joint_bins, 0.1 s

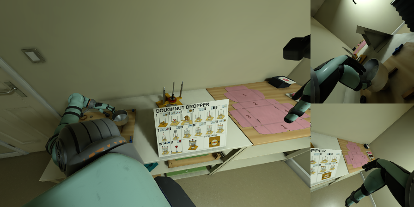R joints 137 46 -92 107 -110 92 -118, 405 11 482, 0 0 -100, 100 0 0, 81, tips 13 -10 103, 18 89 104, 3 90 105. L joints -31 42 61 69 147 -120 -51, 99 639 130, 28 -17 -95, -82 48 -33, 24, tips 13 -21 104, 17 -58 105, 4 -58 105. Torso joints 321. Base. Head 52 41. Camera 70 70 655, 42 59 -69, 79 -61 -4

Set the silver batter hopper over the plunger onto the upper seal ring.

128 128 128 128 128 128 128 255 128 128 128 128 128 128 128 128 128 128 128 128 126 129 127 127 76 128 128 128 128 128 128 128 128 128 128 128 128 128 128 128
